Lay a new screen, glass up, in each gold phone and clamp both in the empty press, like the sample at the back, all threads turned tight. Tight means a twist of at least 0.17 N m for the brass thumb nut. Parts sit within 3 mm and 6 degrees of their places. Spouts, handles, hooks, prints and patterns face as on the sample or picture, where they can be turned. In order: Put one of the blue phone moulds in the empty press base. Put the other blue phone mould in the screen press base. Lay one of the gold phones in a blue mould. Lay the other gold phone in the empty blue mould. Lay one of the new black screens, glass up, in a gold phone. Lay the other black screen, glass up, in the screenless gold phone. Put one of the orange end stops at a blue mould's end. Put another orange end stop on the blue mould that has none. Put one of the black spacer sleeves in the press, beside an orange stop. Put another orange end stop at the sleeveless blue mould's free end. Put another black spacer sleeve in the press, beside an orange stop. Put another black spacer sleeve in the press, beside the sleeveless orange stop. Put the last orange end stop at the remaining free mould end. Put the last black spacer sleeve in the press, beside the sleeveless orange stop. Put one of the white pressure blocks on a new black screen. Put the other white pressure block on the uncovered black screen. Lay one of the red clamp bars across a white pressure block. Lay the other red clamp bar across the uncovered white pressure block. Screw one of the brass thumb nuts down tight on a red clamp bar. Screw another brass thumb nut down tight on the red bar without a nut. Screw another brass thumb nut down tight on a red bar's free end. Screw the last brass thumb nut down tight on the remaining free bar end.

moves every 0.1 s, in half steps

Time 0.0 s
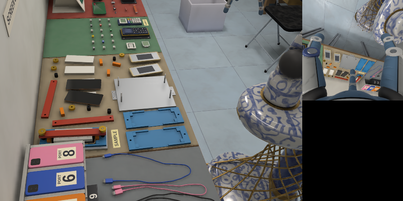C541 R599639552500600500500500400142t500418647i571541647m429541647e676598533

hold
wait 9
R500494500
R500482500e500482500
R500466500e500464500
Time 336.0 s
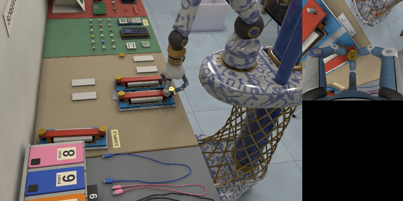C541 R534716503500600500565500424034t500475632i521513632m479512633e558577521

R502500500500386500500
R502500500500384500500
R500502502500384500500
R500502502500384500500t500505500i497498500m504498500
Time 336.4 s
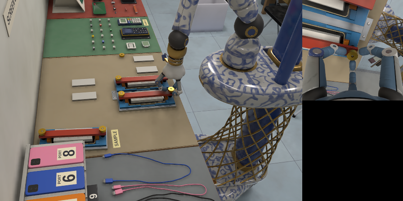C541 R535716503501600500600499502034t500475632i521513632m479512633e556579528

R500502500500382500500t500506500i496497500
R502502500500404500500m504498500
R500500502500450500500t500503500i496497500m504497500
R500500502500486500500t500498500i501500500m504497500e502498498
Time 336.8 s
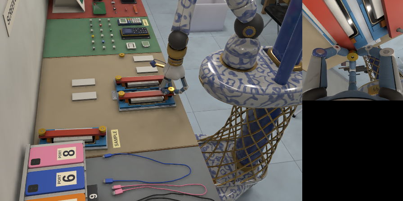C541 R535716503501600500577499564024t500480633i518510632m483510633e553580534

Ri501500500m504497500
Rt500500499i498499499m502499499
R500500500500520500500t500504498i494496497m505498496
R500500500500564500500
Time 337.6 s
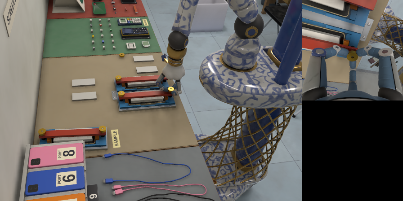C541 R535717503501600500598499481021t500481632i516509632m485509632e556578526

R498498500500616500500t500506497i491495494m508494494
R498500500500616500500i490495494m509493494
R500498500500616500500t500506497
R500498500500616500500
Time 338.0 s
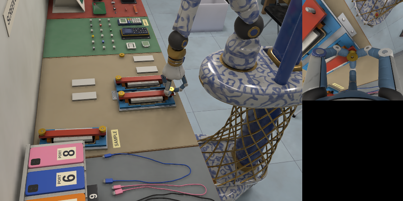C541 R534717503500600500547500412020t500481632i515509632m486509632e558578519

R500500502500618500500
R500498502500618500500
R500498502500616498500
R500500502500616498500
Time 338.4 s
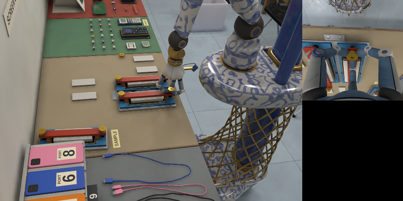C541 R534717503500600500460500408020t500481632i515510632m486509632e560577513

R500498502500616500500e511500467
R502498502500616500500
R502500502500618500500
R502498502500616500500
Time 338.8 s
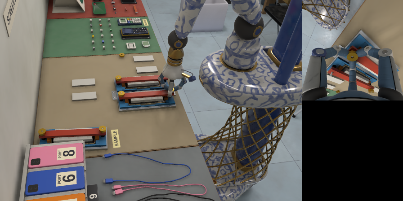C541 R534717503501600500403501474020t500481632i515510632m486509632e562578507

R502498500500616500500
R502500500500616500500
R502498500500616500500
R502498500500614500500
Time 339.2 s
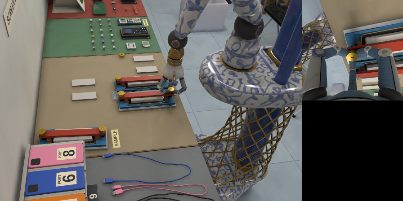C541 R534717503501600500419500559020t500481632i515509632m486509632e565579500

R502500500500616500500
R502498498500618500500
R502498498500616500500e520512458
R502500498500614500500
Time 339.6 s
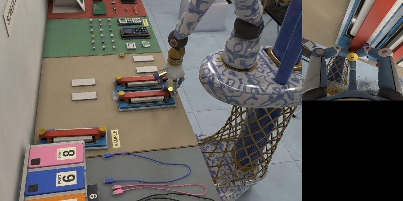C541 R534717504501600500496501600020t500481632i515510632m486509632e568581492

R502498498502614500500
R500498498502614500500
R500500498500616500500t500504498i495496497m505496497
R500500498500616500500t500501500i499499500m501499500
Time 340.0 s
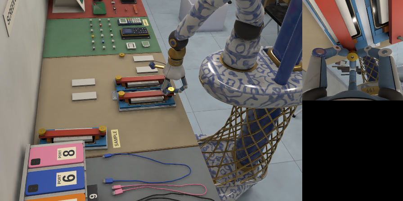C541 R534717503500600500575500566020t500481632i515510632m486509632e571584484

R500498498500598498500t500499500i500501500m499500500
R500498498500550500500t500498500i501501500m499501500
R500500500500492500500t500498499i501501499m498501499
R500500500500436500500t500497499i501501499m498501499e495492512
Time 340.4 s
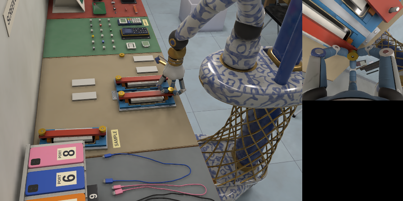C541 R534716503500600499595500533024t500479632i518511633m484510633e573586480

R500498502502400500500t500496500i504502499m494503500
R500496502502388500500i504501500
R500496502500384500500t500498501
R500498502498382500500m498500500
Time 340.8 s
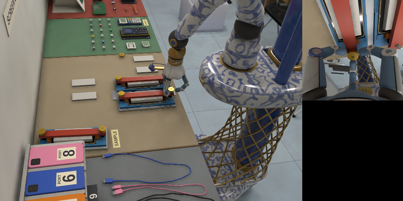C541 R534716503500600500541500591033t500475632i521513632m479513633e571582487

R500500502500384500500
R500500502500382500500
R500498500500382500500
R500498500500384500500
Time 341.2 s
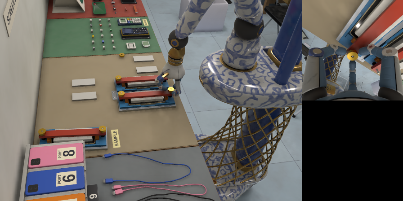C541 R534716503500600500453500588034t500475633i522513632m478512633e567579496

R498500500500386500500
R498500500498384500500
R500500500498384500500
R500498502500382500500
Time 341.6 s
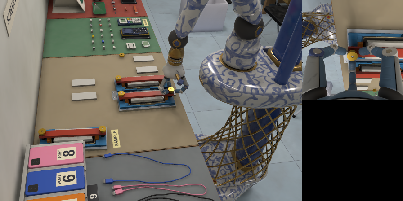C541 R534716503500600500402500520034t500475633i522513632m478512633e564578504

R500500500500384500500
R500500500500386500500
R498500500500386500500
R500498498500384500500
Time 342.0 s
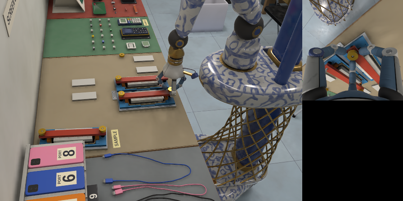C541 R534716503500600500423500436034t500475633i522513632m478512633e562577511

R500498498500384500500e494500518
R500500500500384500500
R500500500500384500500
R500500500500382500500
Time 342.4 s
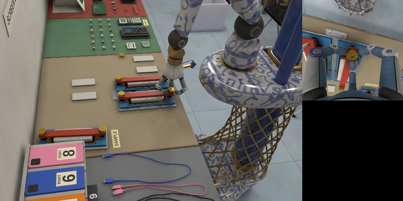C541 R534716503501600500491500400034t500475633i522513632m478512633e560577516

R502500500500384500500
R502500498500384502500
R502500500500384502500
R502500500500384500500
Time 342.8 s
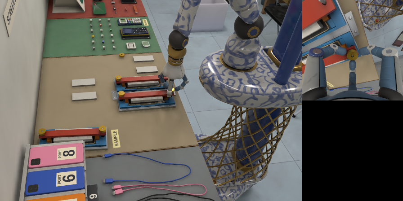C541 R534716503500600500580500440034t500475633i522513632m478512633e558577522

R500500502500386500500
R500500502500386500500
R502502500500384500500t500505500i496498500m504498500
R502502500500384500500t500506500
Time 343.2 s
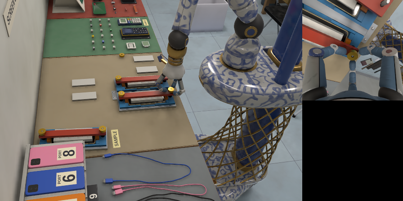C541 R535716503500600500597500524033t500476633i521512632m479512633e555579529

R500502502500402500500i496498500m504498500
R500500502500448500500t500504500i496497500m504498500
R502500500500486500500t500498500i496497500m504498500e500500496
Ri496497500m504498500
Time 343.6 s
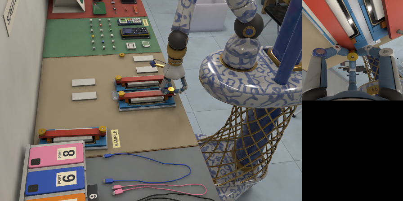C541 R534716503501600500576500565024t500480633i517510633m483510633e554580533

Rt500501499i499499499m501499499
R500500500500520500500t500504498i495498497m504498497
R500500500500566500500t500505497i494498496m505497496
R500500498500602500500t500505497i494497496
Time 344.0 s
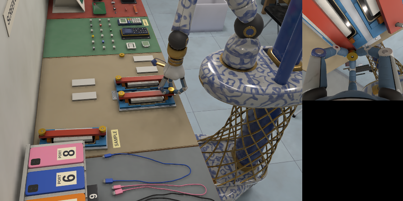C541 R535716503501600500589500546022t500480632i516509632m485509632e555579531

R500500498500614500500i493497496m506497496
R498500500500618500500t500506497i492496495m507496495
R500498500500616500500i491496495m508496495
R500498500500614500500t500507496i490495494m509495494
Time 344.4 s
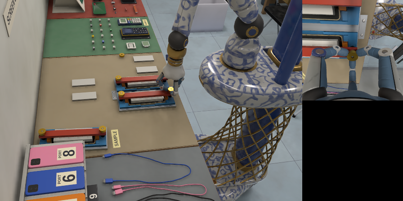C541 R534717503500600500592500460021t500480632i516509632m485508632e557578524

R500498500500616500500m510495494
R498498500500618500500
R500498500500616500500
R500498500500616500500
